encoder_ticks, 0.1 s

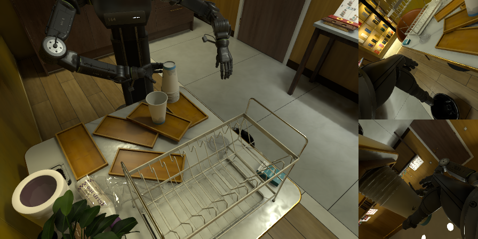R joints 66 22 -125 106 79 35 -114, 347 132 870, 65 76 2, -76 65 0, 81, tips 12 -17 100, 17 93 102, 3 93 103, -10 93 100, -23 90 84. L joints -33 53 31 124 53 -64 13, 383 419 882, 0 0 -100, -100 0 0, 81, tips 13 10 103, 18 -89 104, 3 -89 105, -11 -90 102, -24 -88 86. Torso joints 719. Base. Camera 1270 39 1509, -69 14 -71, 20 98 0
2802,2303,631,3255,2946,2451,746,81,12,-17,100,17,93,102,3,93,103,-10,93,100,-23,90,84,1673,2650,2399,3464,2649,1316,2191,81,13,10,103,18,-89,104,3,-89,105,-11,-90,102,-24,-88,86,719,0,0,2048

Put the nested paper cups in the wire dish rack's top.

2820,2379,614,3330,2958,2461,874,81,13,-19,99,17,97,100,3,98,100,-10,98,97,-23,95,80,1673,2651,2399,3463,2649,1316,2191,81,13,10,103,18,-89,104,3,-89,105,-11,-90,102,-24,-88,86,719,0,0,2048
